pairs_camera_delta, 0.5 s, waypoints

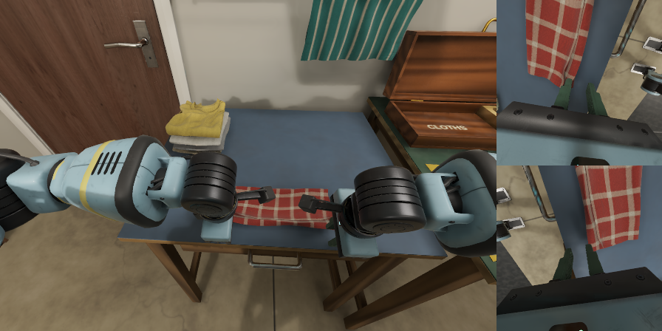R 183 149 455, 2 50 87, 5 -87 50, 25. L -51 128 473, 1 49 87, -5 87 -49, 28. Base. Head 3 46. Camera 1243, 0 -70 -72

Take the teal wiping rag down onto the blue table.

R: position x=-1 y=-21 z=-29 rotation rx=+5.1 ry=-0.1 rz=-0.1 grip=+6 | L: position x=+0 y=-20 z=-30 rotation rx=+4.9 ry=+0.1 rz=-0.1 grip=+3
